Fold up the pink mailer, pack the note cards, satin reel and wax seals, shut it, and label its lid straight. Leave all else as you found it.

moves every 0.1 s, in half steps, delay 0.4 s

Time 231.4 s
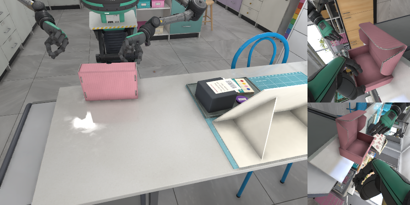C541 R401591429486545412599513491000t515541619i524546624m508547623r490542558l478540553e318536518 L480603439509540409599501511034t514478624i524429626m506430625r490460566l479461559e560577541

R487474478575526458500t501497500i506499501m499500501r500501498l500501498
R486476476579522453500t500487503i503504502m502505503r500501498 L500502500498500501500
R487478478575518453500r499500500l500500501
R491488489547510470500i501502501r500499503l501499503
R496494498519504489500t501514496i497492497m500493496r500498504l501498504
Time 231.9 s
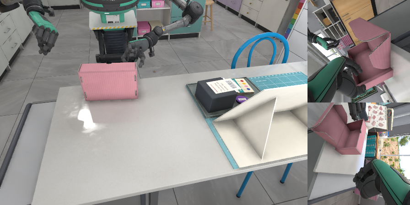C541 R396586425477584451593503463000t514544618i523548624m503546623r490543556l478542550e323562511 L482605437507522403600499507033t514477625i524429626m506430625r490460566l478461560e558584548

Rt504532486i494483492m499484490r500499503 L501498502
Rt506538480i493480489m499481487r500500501l501500500
Rt505527485i496485491m498486490r500501498l500501498
Rt503519490i498489494m498490493
Rt501511494i499493497m498494496r500501498l500501498
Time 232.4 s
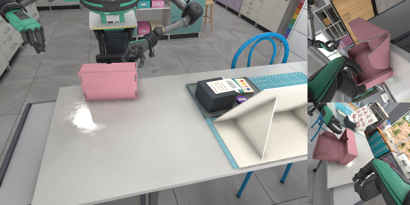C541 R395582423500600493588497453000t514539619i524547625m505547624r490542558l478541553e332570499 L482605437507522403600500507033t515477625i524429626m506430625r490460566l478461560e557584548

R498500501t500503498i502496499m498498499r500501498l500501498 L499500503
Rt500495501i505500501m499502502r500501498
R498500501t499488503i502504501m502506503r500501498 L501498502
Ri501504501r500500501l501500501
Rt500500501i500499500m500499499r500498503l501499503
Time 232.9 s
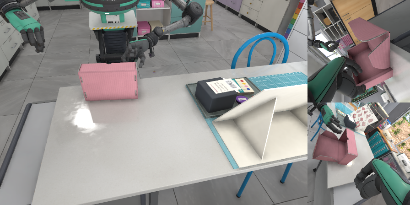C541 R395582423500600493588497453000t514544618i521548625m504546623r490543556l478542551e332569499 L482605437507522403600500507033t515477625i524429626m506430625r490460566l478461560e558584548

Rt503522492i496489495m500488493r500498504l501498504 L502502487500498500500t500495500i500505500m500505500
Rt506537480i494480489m499481487r500499502l500499502 L505506462t501487497i499506498m500505498r500500499l501499499
Rt506532481i494483490r500501500 L508510447502498499500t500497500i500502500m500501500r500500499l501500500
Rt504523487i497488493m497488492r500501497l500501498 L507510449502498499500t500496500i500504500m500504500r499500500
Rt503515492i499492496m498492495 L505508462i500502501m500503501r500500501
